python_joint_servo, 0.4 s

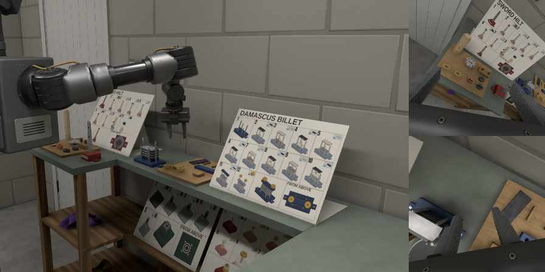R joints 104 38 -109 94 -62 0 -62, 630 -264 944, 31 14 -94, 48 -88 3, 47. L joints 34 147 -40 144 -5 12 -32, 351 426 1175, 73 -23 -64, 2 -93 36, 110. Torso joints 697. Base. Camera -618 -1226 1306, 81 54 -23, 56 -83 1
right.servo_j([1.818, 0.661, -1.898, 1.642, -1.086, -0.007, -1.083])
right.gripper.move(0.047)
left.servo_j([0.587, 2.558, -0.701, 2.509, -0.090, 0.216, -0.560])
left.gripper.move(0.110)
torso.move(0.697)
base.move(0.000, 0.000, 0.000)

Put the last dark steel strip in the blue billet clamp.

right.servo_j([1.766, 0.719, -1.889, 1.685, -1.049, -0.221, -0.853])
